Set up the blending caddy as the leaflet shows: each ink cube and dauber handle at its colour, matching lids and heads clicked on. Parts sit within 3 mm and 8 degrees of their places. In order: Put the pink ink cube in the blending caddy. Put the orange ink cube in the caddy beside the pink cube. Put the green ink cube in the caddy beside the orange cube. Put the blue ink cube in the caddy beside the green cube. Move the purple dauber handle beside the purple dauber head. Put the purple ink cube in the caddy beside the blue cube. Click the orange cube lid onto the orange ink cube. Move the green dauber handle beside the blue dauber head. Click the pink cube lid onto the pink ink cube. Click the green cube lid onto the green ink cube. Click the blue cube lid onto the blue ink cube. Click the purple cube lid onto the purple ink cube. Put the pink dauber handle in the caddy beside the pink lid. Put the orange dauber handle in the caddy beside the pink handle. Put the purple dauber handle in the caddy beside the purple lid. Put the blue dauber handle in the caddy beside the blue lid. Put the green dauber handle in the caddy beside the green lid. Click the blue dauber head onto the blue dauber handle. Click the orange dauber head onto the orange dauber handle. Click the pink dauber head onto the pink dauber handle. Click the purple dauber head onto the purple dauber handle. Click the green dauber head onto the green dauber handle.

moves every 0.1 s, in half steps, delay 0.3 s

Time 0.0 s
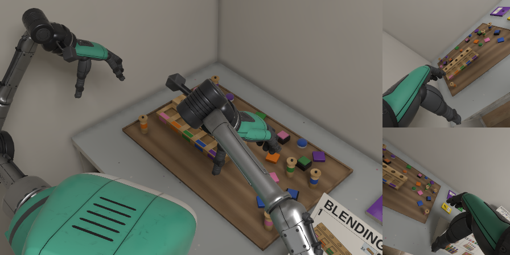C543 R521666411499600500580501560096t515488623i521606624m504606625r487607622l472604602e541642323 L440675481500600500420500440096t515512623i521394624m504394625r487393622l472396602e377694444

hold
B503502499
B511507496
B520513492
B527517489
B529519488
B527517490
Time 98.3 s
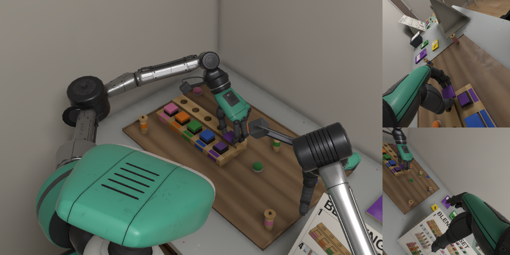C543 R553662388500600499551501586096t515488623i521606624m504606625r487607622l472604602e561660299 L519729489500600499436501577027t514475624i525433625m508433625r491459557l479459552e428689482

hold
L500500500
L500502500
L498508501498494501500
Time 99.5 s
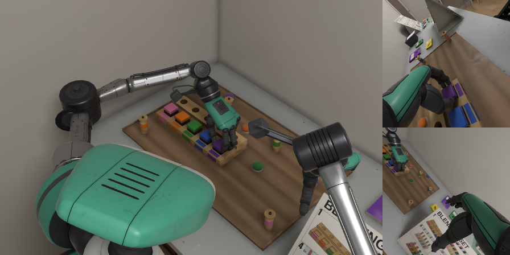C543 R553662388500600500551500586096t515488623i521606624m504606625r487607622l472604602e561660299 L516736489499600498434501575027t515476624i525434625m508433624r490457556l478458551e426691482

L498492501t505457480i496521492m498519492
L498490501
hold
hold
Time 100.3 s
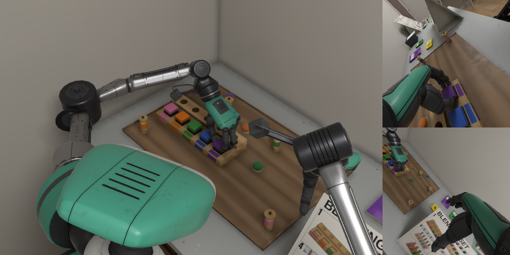C543 R553662388500600499551501586096t515488623i521606624m504606625r487607622l472604602e561660299 L516735489499600498434501575027t514476624i524433625m507433625r490457556l478458551e426691482

L500510500t502484496i499508498m499508497
Lt500501500i500500499m501500500
Lt500501500i500499500m501499500
L498500501t500501500i500499500m501498500
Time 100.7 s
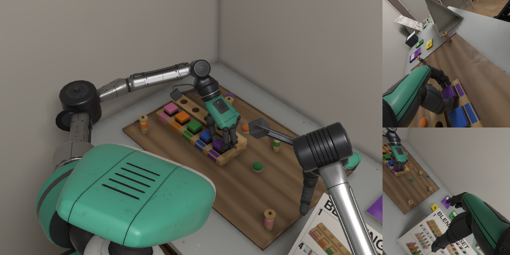C543 R553662388500600499551501586096t515488623i521606624m504606625r487607622l472604602e561660299 L516736490499600498434501576028t514476624i524433625m506433625r490457556l478458551e426691482

L496494501t500501500i500498500m500498500
L498482501t500504500i500496500m500496500
L502470495500498500500t501509500i499489500m499490500r500501502l500501501
L512448474500490500500t501507500i499491500m499492500r500502506l501502505
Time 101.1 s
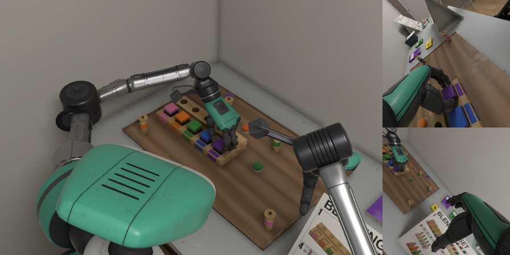C543 R553662388500600499551501586096t515488623i521606624m504606625r487607622l472604602e561660299 L516736490499600498434501576032t514478624i525431625m507430625r490457556l478458551e425691482

L523432451500480500500t501503500i499496500m499496500r500502505l501503505
L536438423502468499500r500501507l500502505e490478497
L545456401502458499500t500499500r500501505l500500503e488478496
L549476389500454500500l500500503
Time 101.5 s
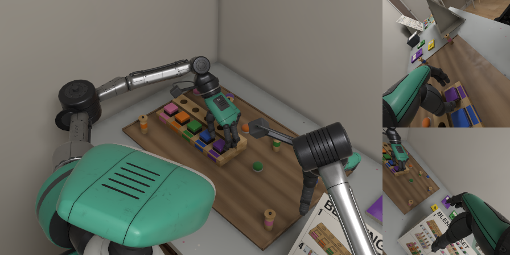C543 R553662388500600499551501586096t515488623i521606624m504606625r487607622l472604602e561660299 L517728486499600498431501572049t515485624i524421625m506422625r490459559l479460554e425689482

L552492385500454500500r500500502
L552500385499454498500
L551502384499452498500l500500501e544470499
L551506384500452500500e563458498
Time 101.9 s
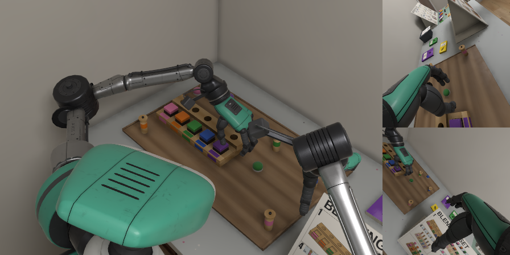C543 R553662388500600499551501586096t515488623i521606624m504606625r487607622l472604602e561660299 L526720466498600499413499548047t515485624i523422625m506422625r490460565l478461558e425685481

L550514386500454500500e583454493
L545528396500458500500e590462489
L539530414499464498500e587464481
L524528444499476498500
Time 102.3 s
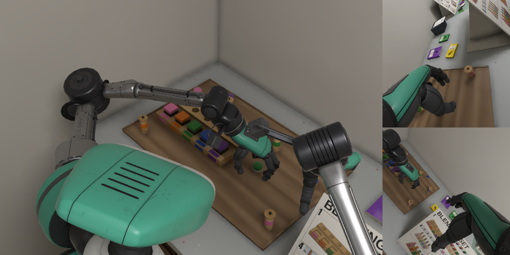C543 R553662388500600499551501586096t515488623i521606624m504606625r487607622l472604602e561660299 L537722442499600500401499516047t515485624i523422625m506422625r490460566l478461559e438678481

L513516472499488498500
L503508490
L499502498
hold
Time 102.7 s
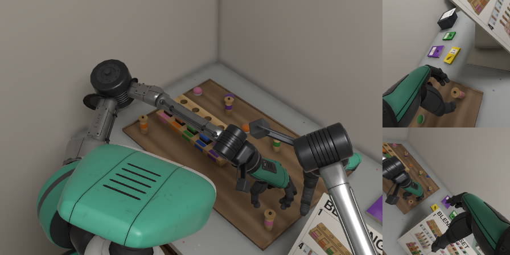C543 R553662388500600499551501586096t515488623i521606624m504606625r487607622l472604602e561660299 L544727427499600500400499494047t515485624i523422625m506422625r490460566l478461559e452673478

hold
L498520501501498502500t500497500i500502500m500503500
L494542502t500492500i500508500m500508500
L496552501t500488500i500511500m500512500
